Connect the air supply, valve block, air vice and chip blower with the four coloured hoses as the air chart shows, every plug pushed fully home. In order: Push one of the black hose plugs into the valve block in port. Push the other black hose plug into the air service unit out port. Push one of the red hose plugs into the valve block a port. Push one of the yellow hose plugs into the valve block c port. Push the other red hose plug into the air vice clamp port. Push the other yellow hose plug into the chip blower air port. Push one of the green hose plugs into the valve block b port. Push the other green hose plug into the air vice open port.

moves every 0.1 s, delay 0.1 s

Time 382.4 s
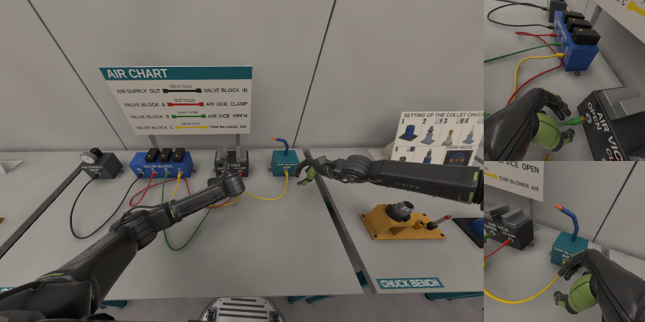C545 R558630354458591500497499600028t515525624i524568625m507568625r490540566l478539559e621553276 L479647366521567571595469502022t515472624i524435625m506434626r490460565l478461560e430612292

hold
hold
Lt500495500i500504500m500506500
L499499500e502504498
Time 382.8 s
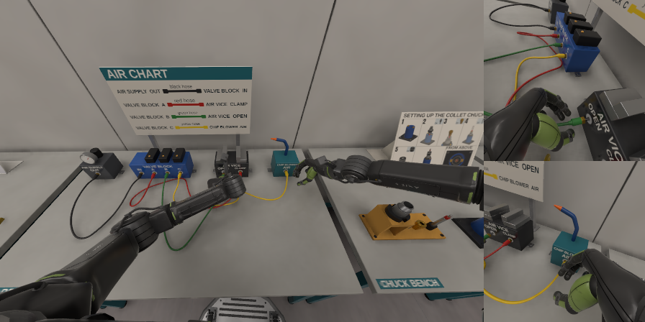C545 R558630354458591500497499600028t515525624i524568625m507568625r490540566l478539559e621553276 L479648366520567571595469502020t515471624i524436625m506435626r490460566l478461560e431612292

Li500505500m500506499e502504497
Lt500496500i500505500m500506499
Lt500496500i500505500m500506500
Lt500496500i500505500
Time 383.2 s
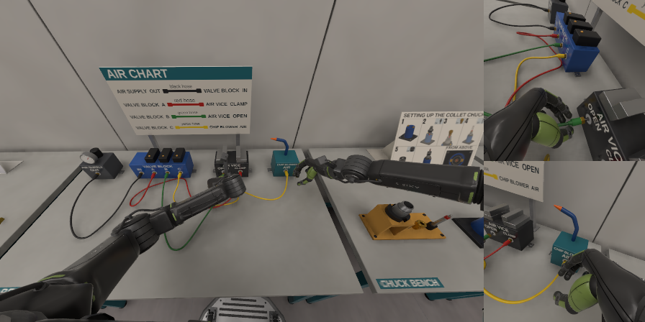C545 R558630354458591500497499600028t515525624i524568625m507568625r490540566l478539559e622553276 L479648366520567571595469502008t515465624i524442625m506443625r490460566l478461560e431613291

Lt500496500i500505500m500505500
Lt500501500i500505500m500506499
L499499501i500506500m500507499
L500499503t501490497i499504498m499505497e504503498
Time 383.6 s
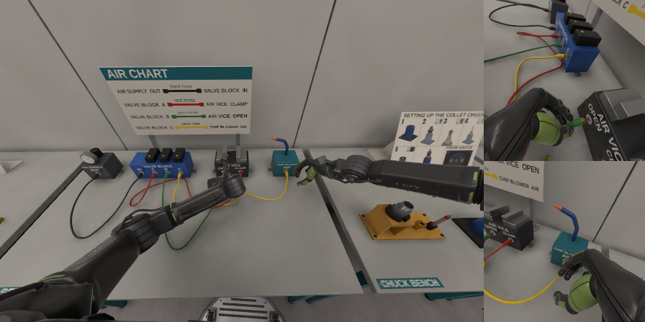C545 R558630354458591500497499600028t515525624i524568625m507568625r490540566l478539559e622553276 L479648366520567571595469502004t515466625i524447626m507447626r490460566l478461560e431613291

L500498506i498503498r500500499l501500499e507504498
L501498510t501488497i498503498m499504498l501500498e508502499
L500498513r500500498e508501501
L499498514e507500502
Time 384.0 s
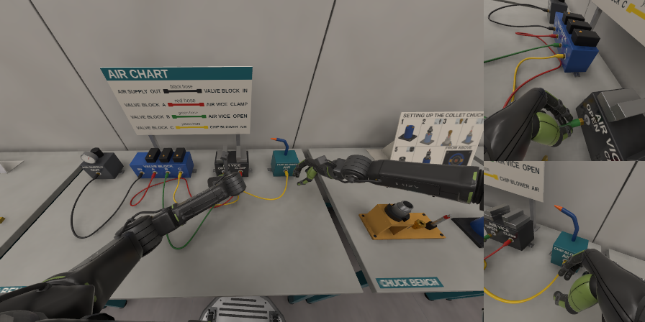C545 R558630355458591500497499600028t515525624i524568625m507568625r490540566l478539559e621553277 L479647369520568570595469502003t512464624i523446626m506446626r490460564l479461558e434614291

L499498516t504489497m500506497r500499499l500500499
L499499518t506488497i499505498m500507497r500499499
L499500517
L499500517t508491499i500503499m500506498
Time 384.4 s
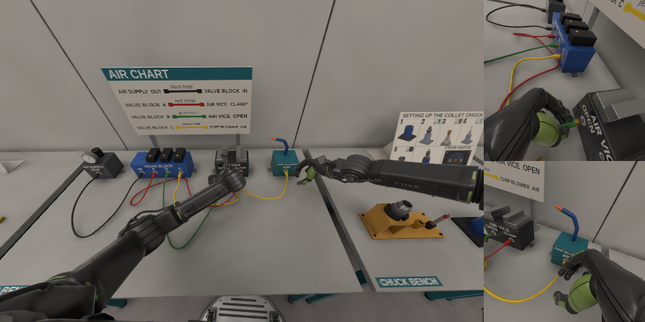C544 R558630355458591500497498600028t515525624i524568625m507568625r490540566l478539559e621553278 L479647372520569570595469502002t507463623i523448625m506445626r490459563l479461557e435614293

L499500517
hold
hold
hold
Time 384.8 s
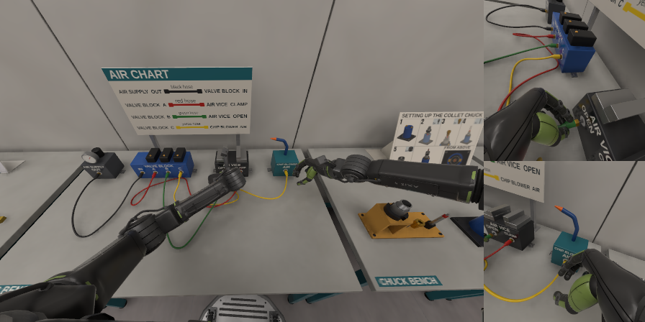C544 R558630356458591500497498600028t515525624i524568625m507568625r490540566l478539559e621553279 L479647372520569570595469503002t506464624i524449625m505445626r490459563l479461557e435614293

L499499518
L499499520
hold
hold
hold
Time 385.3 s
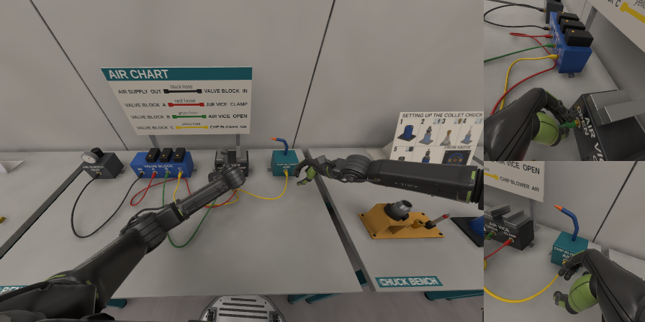C545 R558630355458591500497499600028t515525624i524568625m507568625r490540566l478539559e621553278 L479647374520569570595469503002t506464624i524449625m506445626r490459563l479461557e436613293

hold
R502493490t500494500i500507500m500507500 L500499507t509491498i499501499
R506487480t500484500i500517500m500517500 L500499504t509499500i501493501m501498500r500500501
R508483476 L500500500t508515501i502479502m501482500r500500502l500500502
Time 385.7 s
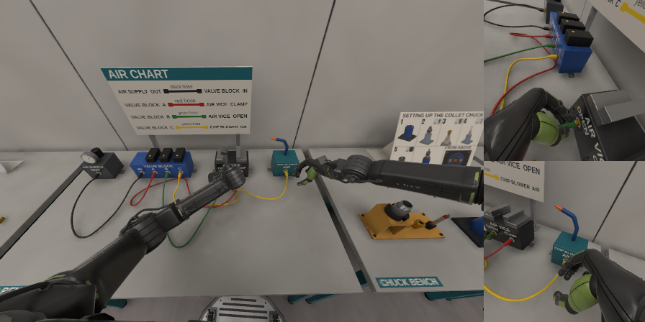C545 R559628352458591500497499600034t515523624i524571625m507571626r490540566l478539559e625553272 L479647373520568570595469502002t507464624i524448625m506444626r490459563l479461557e436613293

R507483474t500489500e515502470 L499499498t508526501i501470501m500478500e501505495
R507483473 L499498496t504526500m500473499r500500502e502507493
R506483472 L500495492501500500500t501516499i498485499m500484499l500500501e501506494
R506482472 L499484487i499494499e498503496
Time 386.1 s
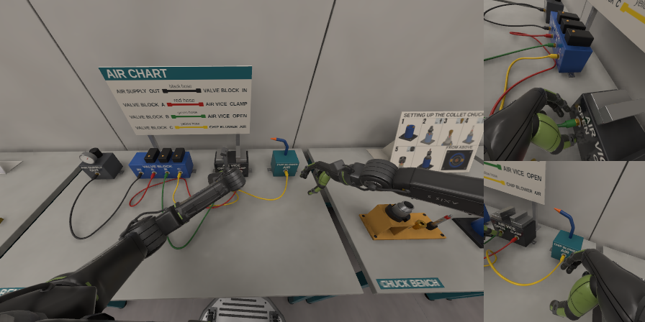C545 R563621340458591500497499600061t515509624i524585625m507585625r490540566l478539559e631553257 L479646371520567571595469502053t515488625i525419626m506419626r490459565l479461559e436616289

R506483473 L497475483e497503495
R506483474 L493472482499502501500
R507484474 L488475482497505502500
R507483474 L480480484494510503500
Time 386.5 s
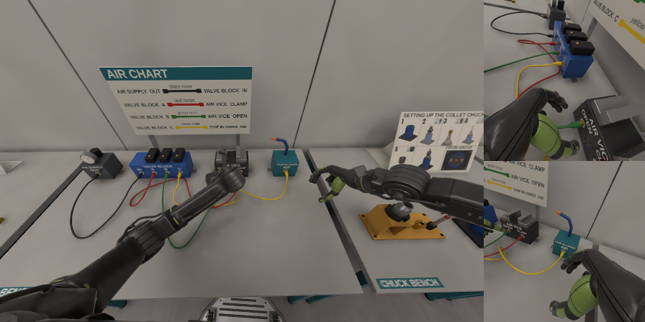C545 R566614328458591500497498600061t515509624i524585625m507585625r490540566l478539559e634555243 L477636365522568570595470500061t515492624i524416625m506415625r490459566l479461560e431616288

R506483474 L473485485492514505500m500501500
R506484474 L470487486491515505500
R506484476 L470487486491515505500e464487495
R504490485 L470487486491515506500e463484495
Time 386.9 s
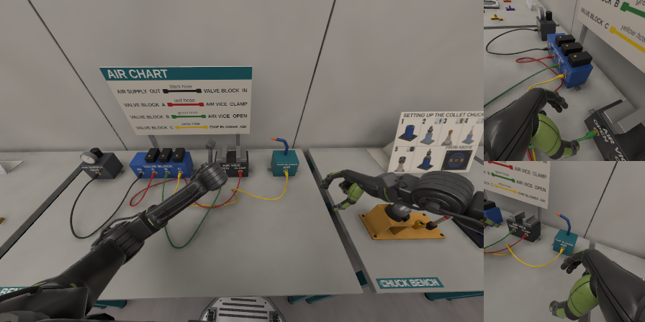C545 R570607317458591500497498600061t515509624i524585625m507585625r490540566l478539559e635559229 L466630358530577556596476483061t515492624i524416625m506415625r490459566l479461560e416612285

R501496495 L470488486491515506500
R499499499 L470488487492515506500
L471488487493515507500
L471488486493515508500
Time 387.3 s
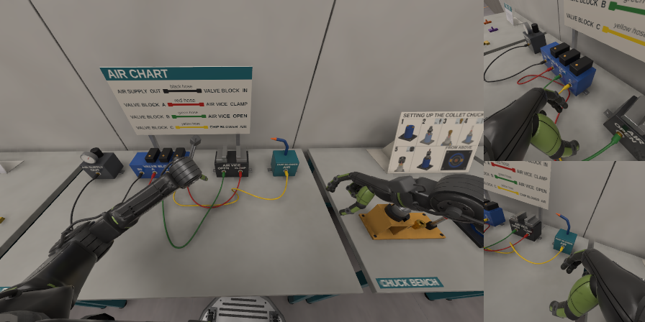C545 R571605315458591500497499600061t515509624i524585625m507585625r490540566l478539559e635560227 L453625351532586538591482464061t515492624i524416625m506416625r490459566l479461560e401605281

R499499499 L471487485493515509500
L471488485494515509500
L471488486494515508500e470474484
L472488486494515508500
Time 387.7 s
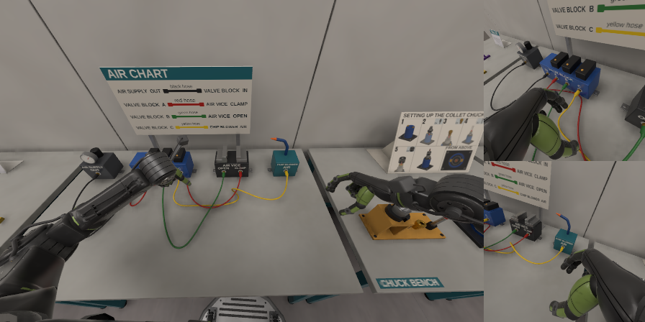C545 R571605315458591500497499600061t515509624i524585625m507585625r490540566l478539559e635560227 L441621344527594523583489445061t515492624i524416625m506416625r490459566l479461560e388595275

L472488486495515509500
L472488485496515509500
L472488484496515510500
L472488484497515510500e480474475
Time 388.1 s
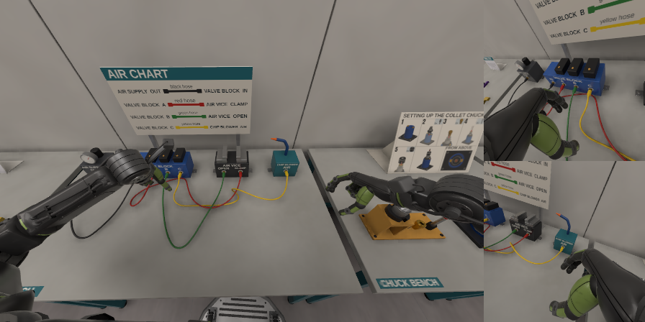C545 R571606315458591500497499600061t515509624i524585625m507585625r490540566l478539559e635560227 L428616338518598510569495428061t515492624i524416625m506416625r490459566l479461560e377583266

L472488485497515510500
L472488485497515510500
L475488486497514509500
L485493491498508505500
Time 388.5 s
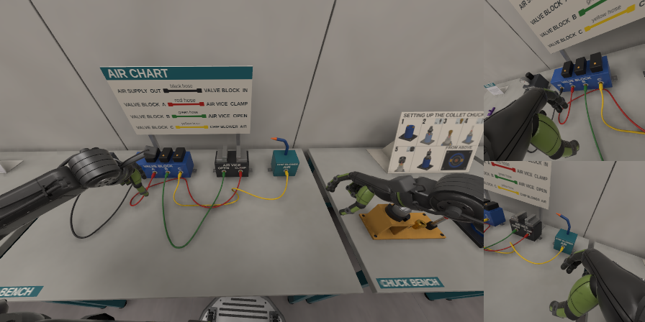C545 R571605315458591500497499600061t515509624i524585625m507585625r490540566l478539559e636560228 L415611331503600503551501414061t515492624i524416625m506416625r490459566l479461560e370569254

L495497496500502502500
hold
L500500500500500500500
hold
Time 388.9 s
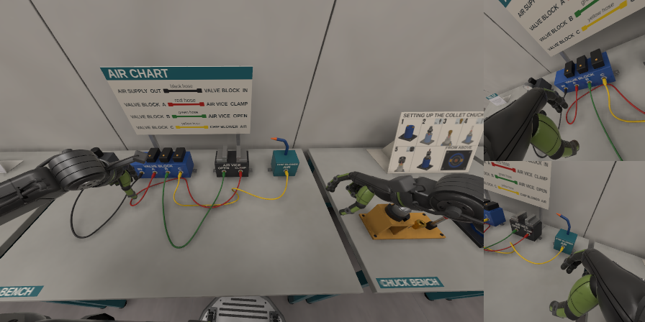C545 R571605315458591500497499600061t515509624i524585625m507585625r490540566l478539559e636560228 L413610329500600502547502412061t515492624i524416625m506416625r490459566l479461560e369566252

hold
hold
hold
L500499500
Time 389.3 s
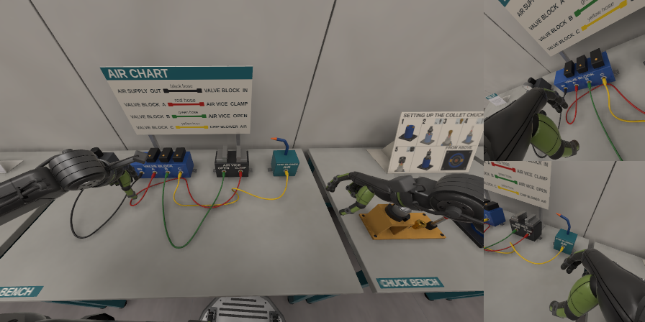C545 R571605315458591500497499600061t515509624i524585625m507585625r490540566l478539559e636560228 L413610329500600502547502411061t515492624i524416625m506416625r490459566l479461560e369566252

hold
hold
hold
hold
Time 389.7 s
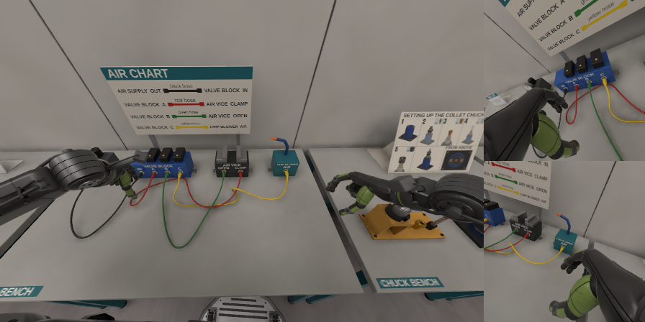C545 R571605315458591500497499600061t515509624i524585625m507585625r490540566l478539559e636560228 L413610330500600502547502412061t515492624i524416625m506416625r490459566l479461560e369566252

done
